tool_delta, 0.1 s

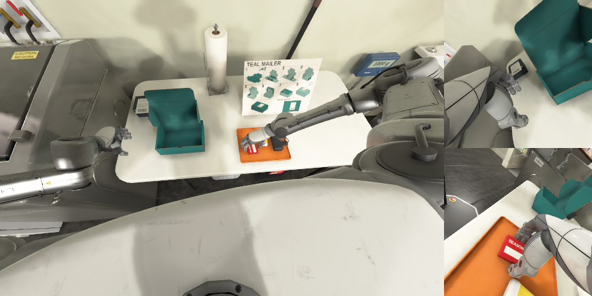R 170 744 367, -1 100 0, -99 -1 -10, 60, tips 12 11 134, 25 87 135, 6 88 135, -11 89 132. L -405 559 290, -1 100 7, 18 7 -98, 59, tips 12 -13 134, 25 -88 135, 7 -89 135, -11 -89 131. Base. Head -13 64. Camera 1506, 0 90 44, 100 0 0

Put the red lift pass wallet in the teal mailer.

R501503502499500500482t501505500i500495500m500495500r500495500 L500500500500500500499t500499500i500500500m500499500r500500500 B500500500
